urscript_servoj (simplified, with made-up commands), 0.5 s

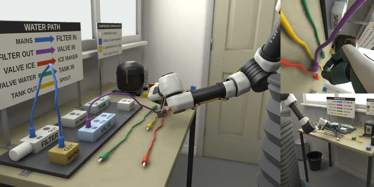R joints -13 35 92 -28 -88 35, 247 -594 34, -58 -58 -57, 71 -71 0, 0, tips 15 38 124, 16 54 126, 6 43 75, -10 40 67, -21 39 60. Torso joints 419. Base. Camera 547 388 353, -19 -95 -26, -98 20 0
servoj([-0.2349, 0.6166, 1.6141, -0.4843, -1.5363, 0.6133])
rq_move(255)
set_thumb([0.015, 0.038, 0.124])
set_index([0.016, 0.054, 0.126])
set_middle([0.006, 0.043, 0.075])
set_ring([-0.010, 0.040, 0.067])
set_little([-0.021, 0.039, 0.060])
set_torso([0.419])
set_base([0.000, 0.000, 0.0000])

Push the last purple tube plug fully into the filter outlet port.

servoj([-0.2378, 0.6116, 1.5400, -0.4881, -1.4800, 0.6479])
set_thumb([0.016, 0.046, 0.123])
set_index([0.017, 0.045, 0.123])
set_middle([0.006, 0.043, 0.074])
set_ring([-0.010, 0.040, 0.066])
set_little([-0.021, 0.039, 0.059])
